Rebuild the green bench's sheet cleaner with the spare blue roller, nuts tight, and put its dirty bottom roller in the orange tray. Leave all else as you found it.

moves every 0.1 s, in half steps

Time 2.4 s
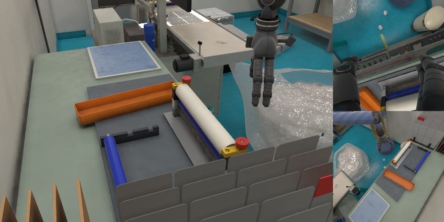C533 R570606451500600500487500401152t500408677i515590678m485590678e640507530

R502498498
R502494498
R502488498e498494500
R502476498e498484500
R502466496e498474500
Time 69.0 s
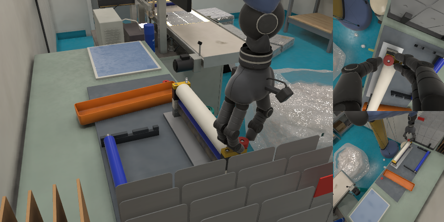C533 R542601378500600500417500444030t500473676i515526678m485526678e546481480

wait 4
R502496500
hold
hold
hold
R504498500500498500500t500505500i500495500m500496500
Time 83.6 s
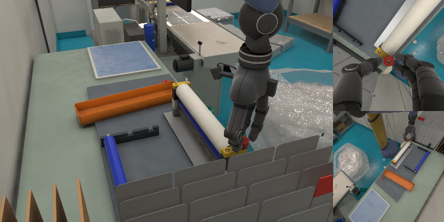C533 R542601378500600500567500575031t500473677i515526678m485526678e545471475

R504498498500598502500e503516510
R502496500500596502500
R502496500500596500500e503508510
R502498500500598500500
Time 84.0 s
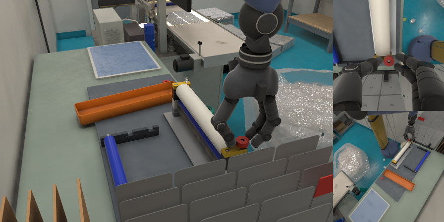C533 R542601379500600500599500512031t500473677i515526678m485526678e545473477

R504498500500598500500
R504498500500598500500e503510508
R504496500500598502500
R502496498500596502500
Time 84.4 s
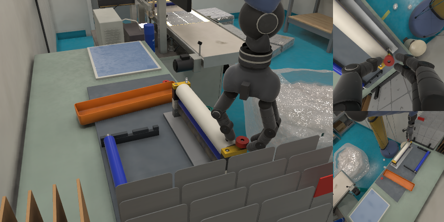C533 R542601379499600500582501443031t500473677i515526678m485526678e545475477

R504498500500596500500e503512508
R504498498500598500500
R504496498500598500500
R504498498500596500500
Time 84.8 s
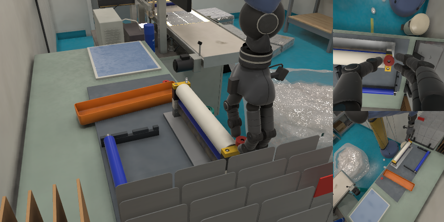C533 R542601379500600500525500403031t500473677i515526678m485526678e545478478

R504498498500596500500
R506498499500598500500e501502506
R504496498500598500500
R504496498500598502500
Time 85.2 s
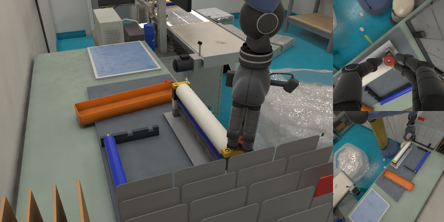C533 R542601379500600501454500411031t500473677i515526678m485526678e546479478

R504498498500592502500e503514508
R504496498500576500500
R502496498500554500500
R504498498500526500500
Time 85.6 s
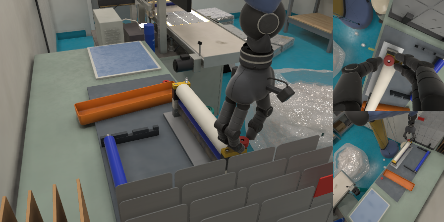C533 R542601379500600501419500442031t500473677i515526678m485526678e546481479

hold
hold
hold
R502498500500498502500t500505500i500493500m500493500
R502498500498494502500i500491500m500491500
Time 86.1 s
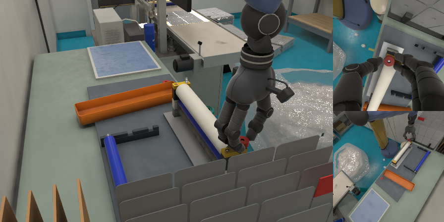C533 R543601379499600500417500444028t500474677i515525678m485525678e546482479

R502498500498494500500t500505500i500496500m500496500
R502496500500494500500t500501500i500496500
R502498500500488500500t500505498i500498499m500497499e500496502
R502498498500480500500t500509497i500495498m500493498
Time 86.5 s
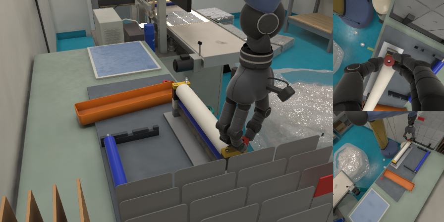C533 R542601379500600500422500437020t500477677i515519678m485521678e546481480

R502496500500462500500
R502496500500442500500
R502496500500424500500t500508497i500495498e500494502
R502496498502412502500t500509497i500494498m500493498
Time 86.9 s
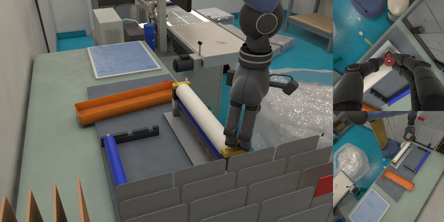C533 R542601379500600500458500409019t500478676i515519678m485520678e546480480

R502496498502404502500t500510496i500493497m500492497e498490496
R502496498500404500500t500511496
R502496498500404500500i500493498e502490504
R502496498500404500500
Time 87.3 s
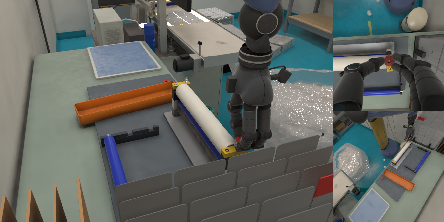C533 R542601379499600500528500404018t500478676i515519677m485519678e546478479

R502496498502404500500
R502496498502404500500e500494502
R502496498500404500500
R502496498500404500500e500492498
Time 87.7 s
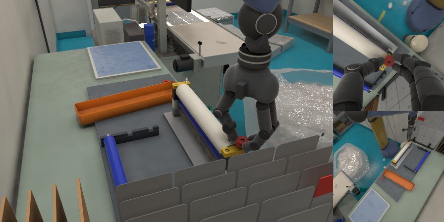C533 R542601379500600500584500445018t500478676i515519677m485519677e546476478

R502496498500404502500
R502496498500404502500e500490498
R504496498502404500500
R504496498502404500500
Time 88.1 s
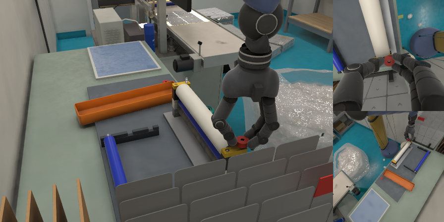C533 R542601378500600500599500513018t500478676i515518677m485519677e545474477

R504496498500404500500e502492504
R504496500500402500500
R504496500500402502500e502488502
R504496500500402502500
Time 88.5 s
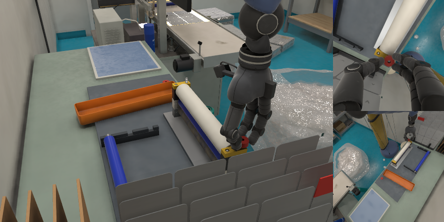C533 R542601378499600500566501575018t500478676i515518677m485519677e545472476

R504496500500400500500
R504496500502400500500e498490496
R504496500502400500500
R504496500500400500500e500488496
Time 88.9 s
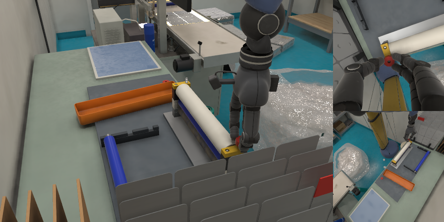C533 R542601378500600500498500600018t500478676i515518677m485519677e544469475

R504496500500402500500
R504496502500404500500
R502496502500404500500e502490502
R502496502500404500500
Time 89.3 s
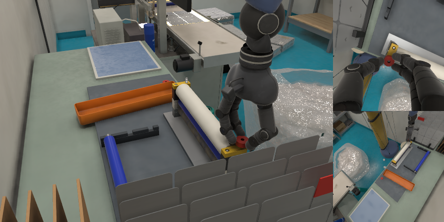C533 R542601378500600500439500579018t500478676i515518677m485519677e544467474

R502496500502406502500
R502496500502416502500e500490500
R502496502500428500500
R502496502500454500500
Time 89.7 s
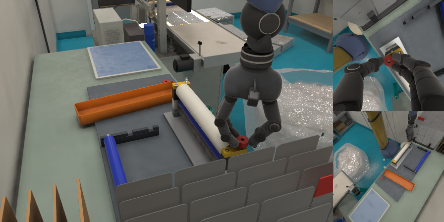C533 R543601378499600500404499529018t500478676i515518677m485519677e544465473

R502496500500482500500
hold
hold
Rt500507498i500496499m500496499
R502498498500504500500t500501500i500499500m500499500
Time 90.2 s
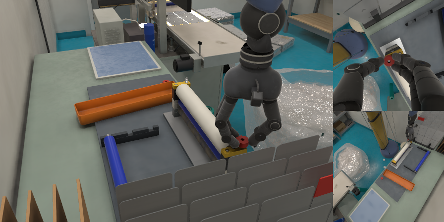C533 R543601378500600500402500521018t500478677i515518677m485519677e544464473

R502498498500508500500t500499500i500501500m500501500
R502498498500514500500t500498500i500503500m500503500
R502498498500530500500t500497500i500504500m500504500
R502498498500550500500t500497500i500504500m500504500e500504500
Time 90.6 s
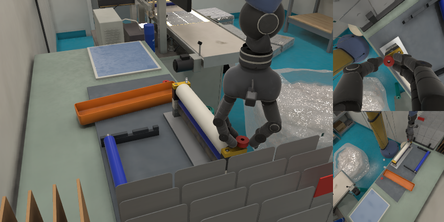C533 R542601378500600500407500537025t500474677i515521678m485522678e544465474

R502496498500572502500i500504500
R502496498500590502500i500503500m500502500
R504498500500596500500m500502500
R502498500500598500500i500502500e501514506
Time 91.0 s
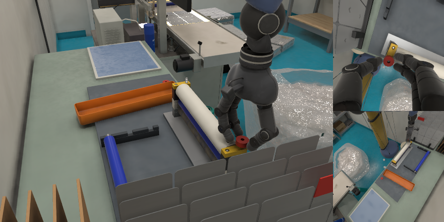C533 R542601378499600500448500586029t500473677i515525678m485525678e544467474

R502498498500598500500
R502496496500598500500
R502496498500598500500e501512506
R502498500500596500500
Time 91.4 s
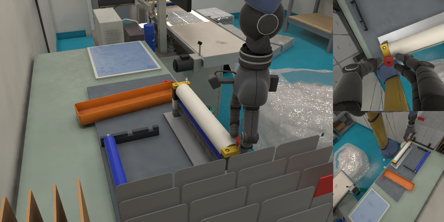C533 R542601378500600500518500598030t500473677i515526678m485525678e544470475

R502496498500596500500
R502498500500598500500e503512510
R502498500500598502500
R502496500500598502500
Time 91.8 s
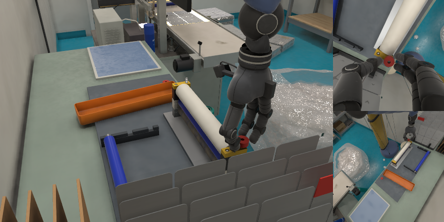C533 R542601378499600500572500569030t500473677i515526678m485525678e545472476

R502496500500598500500e503510510
R502498500500598500500
R502498498500596500500
R504498498500598500500e503512512
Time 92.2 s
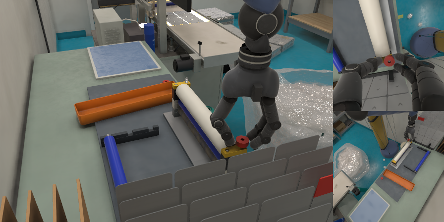C533 R542601378500600500600500495030t500473677i515526678m485525678e545474477

R504496500500598500500
R504496500500598500500
R504498500500598500500e503512508
R504498500500596500500
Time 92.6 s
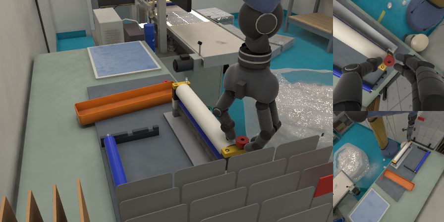C533 R542601379500600500577500436030t500473677i515526678m485525678e545476478

R504498498500596500500
R504498498500598500500
R504496498500598500500
R504496500500596500500
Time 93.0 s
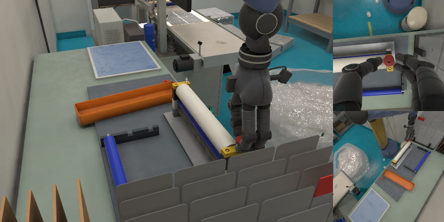C533 R542601379500600500516500401030t500473677i515526678m485525678e546480479

R504498498500596502500e501500506
R504498498500598502500
R504496496498598500500
R504498498498590500500e503508508
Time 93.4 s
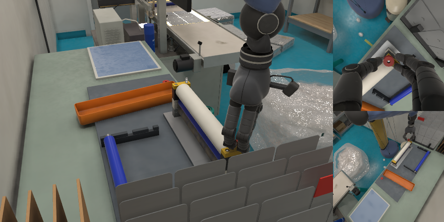C533 R542601379500600500440499420030t500473677i515526678m485525678e546481479

R504496500500576500500
R504496498500556500500
R504498498500528500500
hold
